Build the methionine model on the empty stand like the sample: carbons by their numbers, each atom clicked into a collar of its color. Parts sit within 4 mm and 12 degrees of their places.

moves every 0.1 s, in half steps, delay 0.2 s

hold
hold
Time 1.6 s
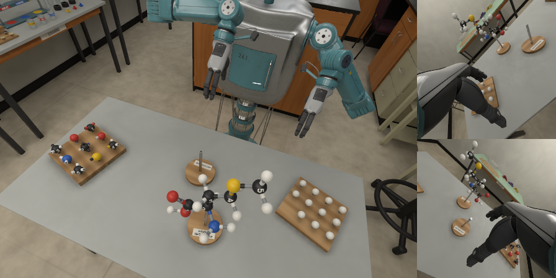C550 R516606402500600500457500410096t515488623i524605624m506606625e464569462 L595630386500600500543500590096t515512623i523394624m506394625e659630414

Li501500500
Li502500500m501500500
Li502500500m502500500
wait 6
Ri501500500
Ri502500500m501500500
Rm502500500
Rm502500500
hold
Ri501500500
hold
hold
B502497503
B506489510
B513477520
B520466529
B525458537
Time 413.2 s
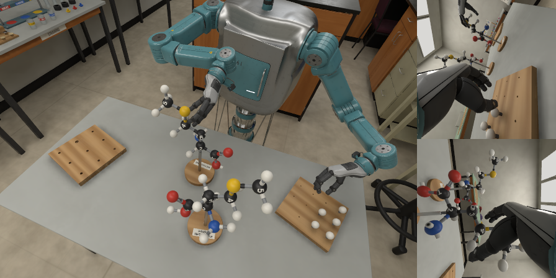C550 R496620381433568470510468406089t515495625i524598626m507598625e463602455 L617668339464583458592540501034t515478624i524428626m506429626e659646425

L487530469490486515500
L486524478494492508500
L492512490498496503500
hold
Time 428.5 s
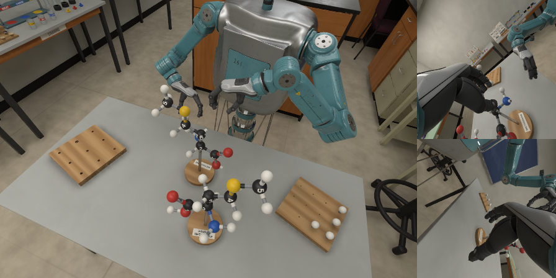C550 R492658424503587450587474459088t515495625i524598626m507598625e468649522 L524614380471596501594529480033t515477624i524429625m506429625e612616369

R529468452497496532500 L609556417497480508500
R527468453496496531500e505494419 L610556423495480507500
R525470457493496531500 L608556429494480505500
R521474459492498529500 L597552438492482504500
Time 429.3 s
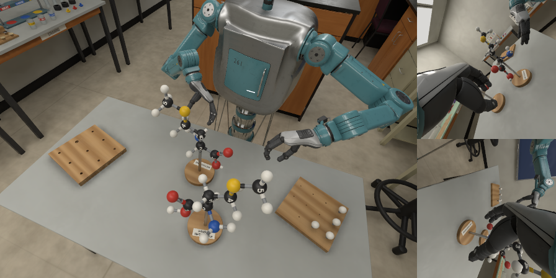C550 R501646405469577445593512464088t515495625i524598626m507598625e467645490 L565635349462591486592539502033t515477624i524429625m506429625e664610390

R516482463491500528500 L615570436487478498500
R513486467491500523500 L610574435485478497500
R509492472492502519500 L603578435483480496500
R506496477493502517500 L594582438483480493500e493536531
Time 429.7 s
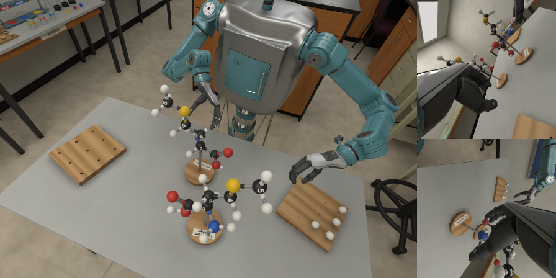C550 R503642397455567440589527463088t515495625i524598626m507598625e469642479 L587647336464589473591540511033t515477624i524429625m506429625e669622403

R503498482494500515500 L572582445484480491500
R499502484494500513500 L548578455486484493500
R491508484494500508500 L522568464487488494500
R490510486497500505500 L505554472491492496500
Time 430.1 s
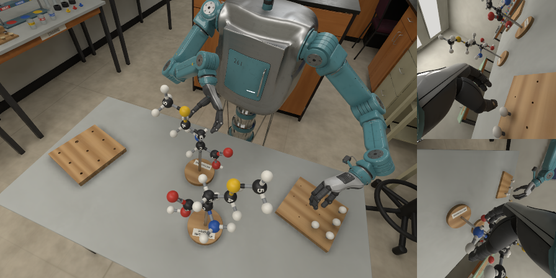C550 R504640392447558438585536461088t515495625i524598626m507598625e470640474 L605664323472587459590539519033t515477624i524429625m506429625e667631410

R494506491 L500530483495496497500
L499512494
R500500500
hold
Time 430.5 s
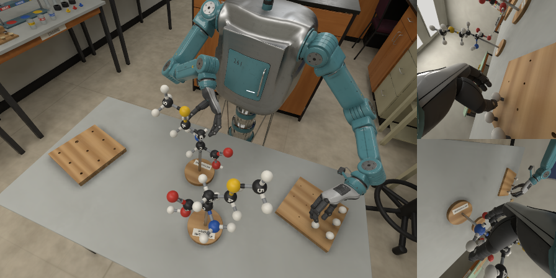C550 R503642389445555437584537460088t515495625i524598626m507598625e470640474 L607673317476585453590537521033t515477624i524429625m506429625e662636410

hold
R498502499 L498500499
R491508492499500497500 L497508493
R481516485498500496500 L494518488
R479518481 L493524485
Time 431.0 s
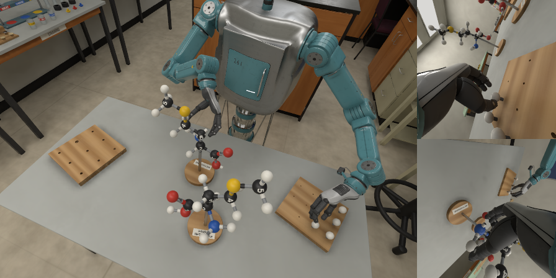C550 R502642389445555437584537460088t515495625i524598626m507598625e470640474 L607673317476585453590537521033t515477624i524429625m506429625e662636410

R481516482 L492522487
R491508489 L496514492
hold
hold
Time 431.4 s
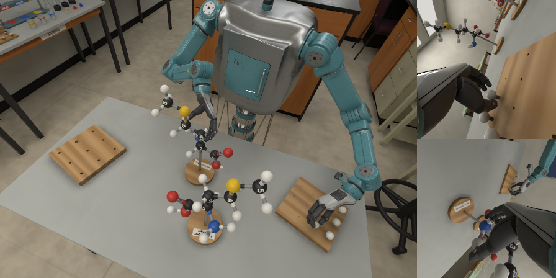C550 R498646386446555436584536459088t515495625i524598626m507598625e469640476 L605678315476585453590537521033t515477624i524429625m506429625e659638408

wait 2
R499502497t500501500i499498500m500497500 L498502499t500497500i500503500m500503500
R498504496t500507500i499492500m500491500 L499504497t500495500i500505500m500505500
Rt500510500i500489500m500488500 L499504497i500505500m500505500
Rt500509500i500490500m500495500 Lt500496500i500506500m500505500
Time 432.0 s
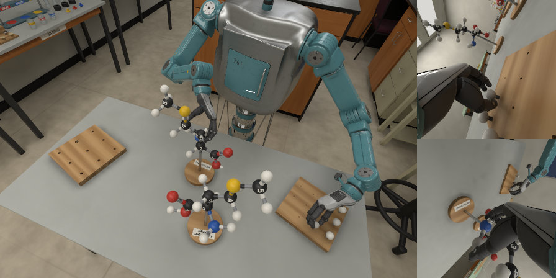C550 R498646385446555436584536459086t515496625i524597626m507596625e469640476 L605678314476585453590537521031t515476624i524430626m506430625e658639407

R498500499501500498500t500498500i500501500m500499500 Lt500496500i500506500m500505500
Rt501508501i499498501m500496500 Li500504500
Rt502523500i499491500m499488499 Lt500499500i500501500m500501500
Rt503538497i499482500m499481498 Lt501495499i499502499m500502499
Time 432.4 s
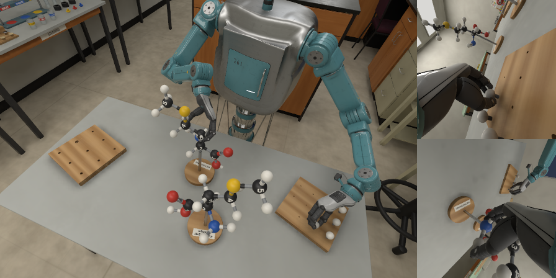C550 R498646385447556436585535460076t515500625i524591626m507591625e469640476 L605678314476585453590537521021t515472624i524437626m506436626e658639407

Rt503539495i499481499m499480496 Lt501492498i499503499
Rt502539494i498480499m500479496
Ri498480499 Lt501491498i499505499m500504499
Ri498480499 Lt501492498m500505498
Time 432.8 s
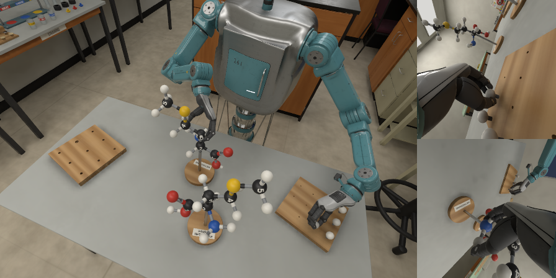C550 R498646385446556436584535460070t515504625i524590626m506589625e469640476 L605678314476585453590537521019t515471624i524437626m506437626e658639407

hold
hold
hold
hold
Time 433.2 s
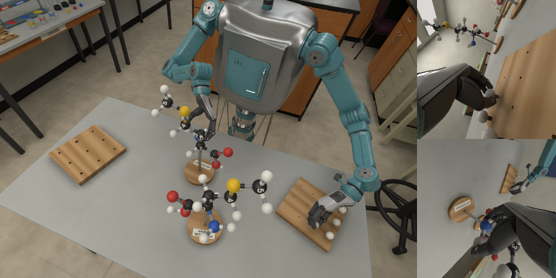C550 R498646385446556436584535460070t515504625i524589626m506589625e469640476 L605678314476585453590537521019t515471624i524437626m506437625e658639407

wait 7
Rt503538494
Ri497480498
hold
Rt501520499i499490500m500490499 L500488500
Rt500501500i501500500m500500501 L499468502
Rt500499500i500501500m500501500 L498456506496498495500
Rt500499500i500502500m500502500 L493460517490494486500
Rt500499500i500502500 L479472530482492480500t500492498m500503499
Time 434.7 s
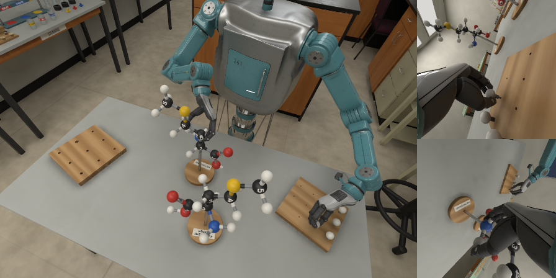C550 R498646385446556436584535460072t515503625i524590625m506590625e469640476 L605675314476585453590537521019t515471624i524437626m506437625e659638407

Rt500498501i500503501m500502500 L464486538472494481500
Rt500494500i500506500m500508500 L440488544464498485500
Rt500495500i499505500m500507500 L418484548455504491500
R504496505 L401472551452510496500
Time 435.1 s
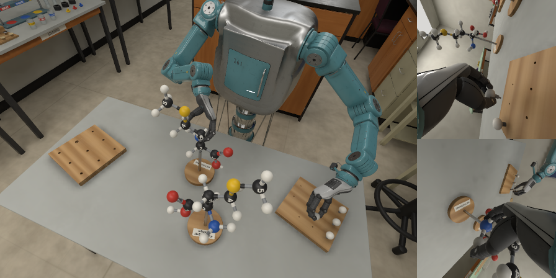C550 R498646385447556436585535460077t515501625i525593626m506592625e469640476 L602669319489580441593529521019t515471624i524437626m506437625e666633412

R511490512m501501500 L395466554453514501500
R516484519 L395460556457518506500
R518480523 L397460560462522510500
R519476525500500507500 L398460566466526510500
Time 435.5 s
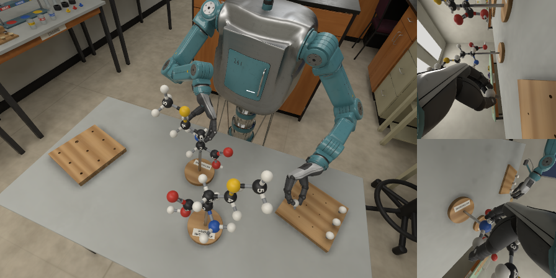C550 R499645386447556436585535460088t515496625i524598626m506599625e469640476 L582663329487558420595530507019t515471624i524437626m506437625e658646422

R518470527500500514500 L402462571469526513500
R514468529498498523500 L409464575471528514500
R506468531498498530500 L413466581473532515500
R495472528500498539500 L416470586474534513500
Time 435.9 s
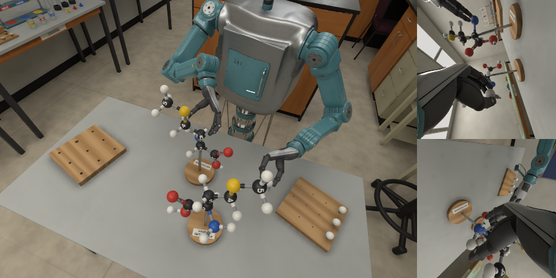C550 R503640391444553436583539460088t515496625i524598626m507599625e470639474 L561654342469534411592536482019t515471624i524437626m506437625e653651425

R485478526500496546500 L420472591475536515500
R474490523499494550500 L425474594475538515500
R468500522497492554500 L430480597477542516500
R466512520497492554500 L436486596477546516500e488464412
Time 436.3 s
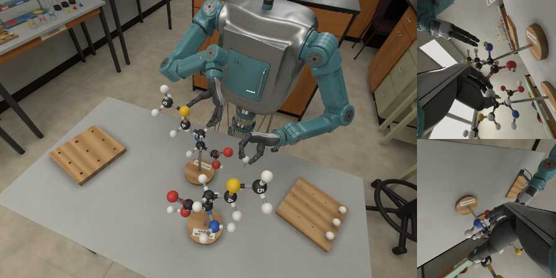C550 R502633397433536434570560461088t515496625i524598626m507599626e468634470 L542646361447513416580539455019t515471624i524437626m506437625e652649420

R467524519498492555500 L445494591478548514500e478460405
R471536517497492557500 L455500576480546511500e469462411
R477548516496490555500 L463506560482544509500
R481554516496490551500 L471510538485540507500
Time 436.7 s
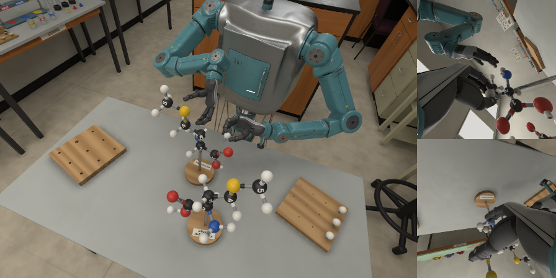C550 R495634401429507430544582463088t515496625i524598626m507599626e462631474 L528642382423492436557538427019t515471624i524437626m506437625e649644404

R487556515495490545500 L476512517489534505500
R492552512495492538500 L477512498492526502500
R497544508497492532500 L473512486494516501500
R498528506500494522500 L477510484497508501500
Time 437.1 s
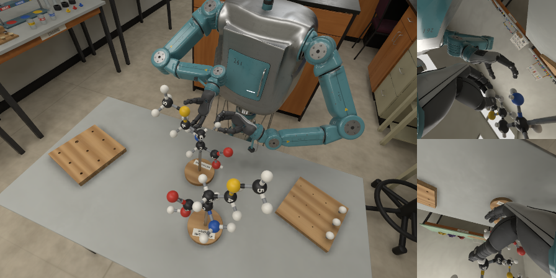C550 R491644404437479426514592462088t515496625i524598626m507599626e459631479 L521643392410482461532532411019t515471624i524437626m506437625e641639391

R501512503500498510500
hold
L500500500
hold
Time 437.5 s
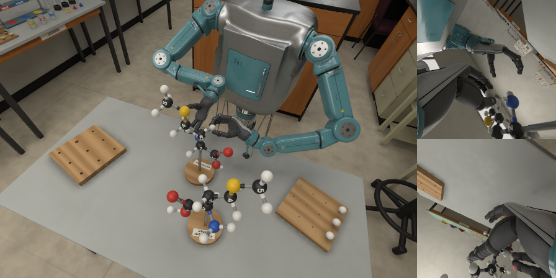C550 R491650406444468423500592462088t515496625i524598626m507599626e459633481 L516645390407480469524529408019t515471624i524437626m506437625e635638387

hold
R500500500 L497502498
L494502498
L494502498501502498500
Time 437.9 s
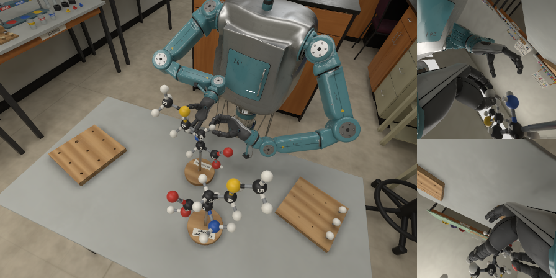C550 R491650405444468424500592462088t515496625i524598626m507599626e459633481 L516645390407480469525529408019t515471624i524437626m506437625e635638387

L497502498
L497502498500500500500
L497502498
L493502495
